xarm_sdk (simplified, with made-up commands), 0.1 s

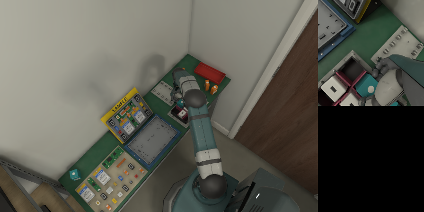R 440 -403 857, -66 11 -74, 74 -1 -67, 36, tips 12 16 124, 23 66 96, 5 68 101. Base. Camera 95 240 2134, 31 -38 -87, -82 -57 -5
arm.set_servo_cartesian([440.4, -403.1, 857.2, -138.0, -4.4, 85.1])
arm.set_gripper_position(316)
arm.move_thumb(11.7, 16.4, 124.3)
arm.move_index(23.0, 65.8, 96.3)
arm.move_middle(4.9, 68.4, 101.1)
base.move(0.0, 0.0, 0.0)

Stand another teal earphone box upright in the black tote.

arm.set_servo_cartesian([440.3, -403.2, 856.7, -138.0, -4.2, 85.1])
arm.set_gripper_position(183)
arm.move_thumb(12.0, 24.1, 123.5)
arm.move_index(22.9, 64.6, 95.5)
arm.move_middle(4.9, 67.2, 101.2)
